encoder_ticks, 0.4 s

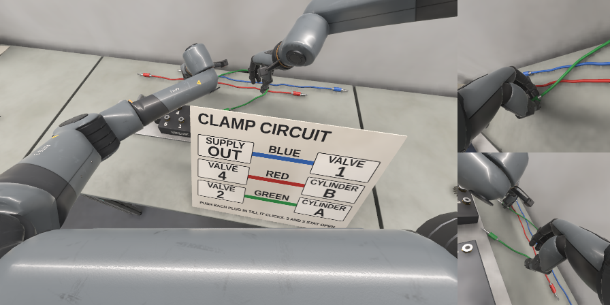R joints 110 62 -120 99 -94 27 -140, 590 -99 133, 4 -1 -100, 91 42 3, 29, tips 17 24 124, 26 70 124, 6 69 124, -13 40 67. L joints 52 27 -59 71 20 -77 82, 711 132 17, 2 5 -100, -89 -46 -4, 9, tips 17 -36 122, 25 -62 124, 6 -62 124, -13 -42 57. Torso joints 683. Base. Head 0 62. Camera 115 -1 559, 47 0 -88, 0 -100 0
3304,2750,680,3172,980,2350,457,29,17,24,124,26,70,124,6,69,124,-13,40,67,2645,2361,1375,2857,2272,1172,2978,9,17,-36,122,25,-62,124,6,-62,124,-13,-42,57,683,0,0,2048,2048,2752

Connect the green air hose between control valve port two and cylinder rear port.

3304,2750,681,3172,983,2351,454,29,17,24,123,25,70,124,6,70,125,-13,40,67,2597,2496,1401,2982,2322,1236,2869,0,20,-59,113,24,-50,120,6,-51,119,-13,-41,57,682,0,0,2048,2048,2752
